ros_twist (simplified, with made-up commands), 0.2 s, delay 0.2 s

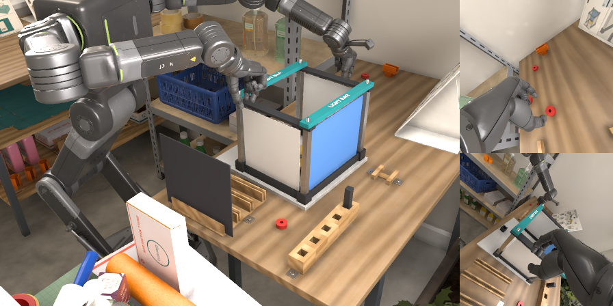R 470 -75 1087, 3 9 -100, 16 98 9, 23, tips 15 28 125, 24 66 126, 7 66 126, -10 40 66, -22 39 59. L 567 553 883, 0 0 -100, -6 -100 0, 28, tips 15 -17 124, 15 -76 126, 6 -44 74, -10 -40 66, -22 -39 59. Base. Camera 918 -1007 1629, -39 73 -56, 90 44 -5

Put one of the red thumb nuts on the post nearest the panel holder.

right_twist: {linear: {x: 0.000, y: 0.000, z: 0.000}, angular: {x: 0.00, y: 0.00, z: 0.00}}
right_gripper: {position: 0.023}
right_thumb: {thumb_x: 0.000, thumb_y: 0.000, thumb_z: 0.000}
right_index: {index_x: 0.000, index_y: 0.000, index_z: 0.000}
right_middle: {middle_x: 0.000, middle_y: 0.000, middle_z: 0.000}
right_ring: {ring_x: 0.000, ring_y: 0.000, ring_z: 0.000}
right_little: {little_x: 0.000, little_y: 0.000, little_z: 0.000}
left_twist: {linear: {x: 0.001, y: 0.002, z: -0.013}, angular: {x: 0.00, y: 0.00, z: 0.00}}
left_gripper: {position: 0.027}
left_thumb: {thumb_x: 0.000, thumb_y: 0.000, thumb_z: 0.000}
left_index: {index_x: 0.000, index_y: 0.000, index_z: 0.000}
left_middle: {middle_x: 0.000, middle_y: 0.000, middle_z: 0.000}
left_ring: {ring_x: 0.000, ring_y: 0.000, ring_z: 0.000}
left_little: {little_x: 0.000, little_y: 0.000, little_z: 0.000}
cmd_vel: {linear: {x: 0.000, y: 0.000}, angular: {z: 0.00}}
